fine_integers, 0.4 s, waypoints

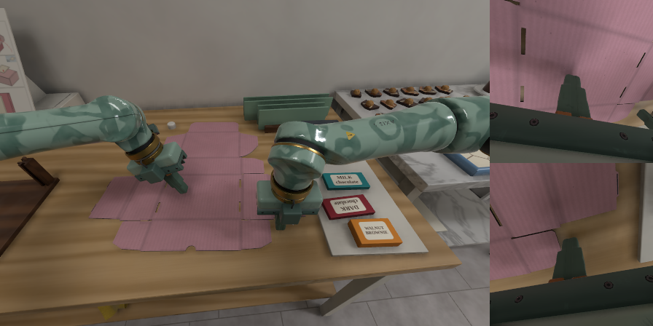R 430 -125 826, 0 0 -100, -14 -99 0, 0. L 558 95 834, -4 -33 -94, -13 -93 33, 0. Base. Head -8 44. Camera 228 -19 1219, 71 -10 -69, -14 -99 -1
43022,-12507,82602,-31303,2190,-45,0,55760,9464,83397,27940,-1897,-248,0,0,0,0,-1439,7612

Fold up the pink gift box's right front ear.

42988,-12324,82512,-31371,2100,-129,0,55694,9670,83328,27943,-1891,-247,31,1,-12,2,-1433,7614
